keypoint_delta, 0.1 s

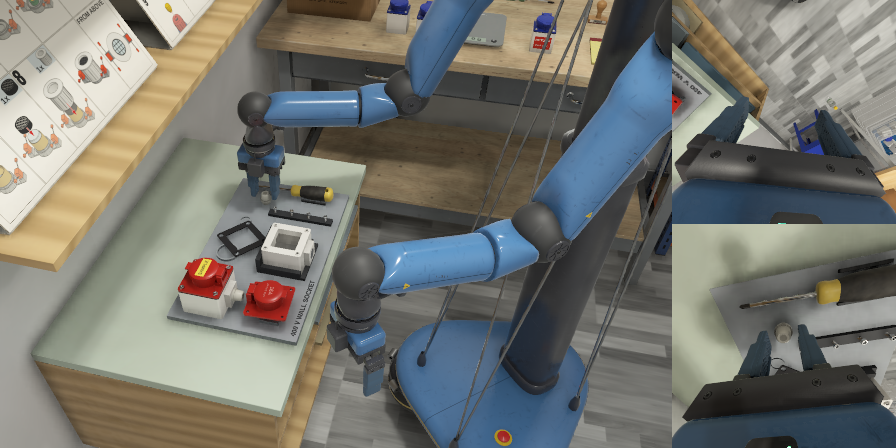R -172 973 1121, 0 100 0, 97 0 -24, 39. L 27 901 601, 0 100 0, 46 0 -89, 94. Base. Camera 1025, -1 69 72, 100 1 0

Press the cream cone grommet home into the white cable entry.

R500508500500501500500501500 L500500500 B500500500
